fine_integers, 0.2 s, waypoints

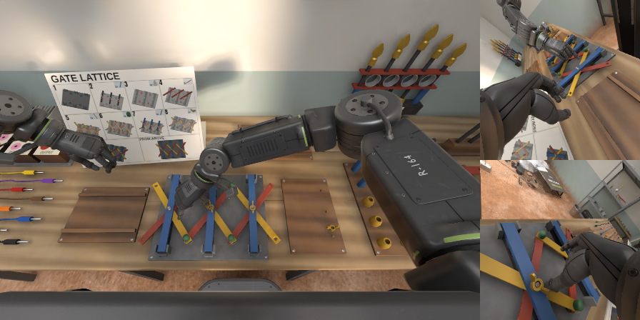R 338 130 51, 0 1 -100, -50 86 1, 46, tips 11 1 105, 13 83 106, 5 37 63, -8 34 55, -18 33 50. L 414 362 150, 0 0 -100, 0 100 0, 20, tips 13 -23 104, 20 -56 105, 6 -56 105, -8 -34 56, -18 -33 50. Base. Head 0 55. Camera 125 3 598, 57 0 -82, 0 -100 0
33779,13048,5143,8157,-30319,-101,4625,1126,120,10533,1272,8314,10571,488,3696,6269,-838,3357,5512,-1838,3324,4977,41359,36244,14992,61,-31411,-69,2038,1266,-2311,10407,1993,-5577,10536,567,-5641,10528,-837,-3389,5579,-1757,-3316,4970,0,0,0,0,9587

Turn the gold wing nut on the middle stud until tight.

33889,11548,5074,8187,-30305,-90,5276,926,-580,10333,1277,8308,10575,489,3705,6269,-839,3358,5525,-1823,3325,4982,41379,36227,15001,63,-31411,-96,2041,1270,-2316,10411,1992,-5582,10535,565,-5647,10525,-839,-3389,5577,-1735,-3317,4984,6,-5,-2,6,9583
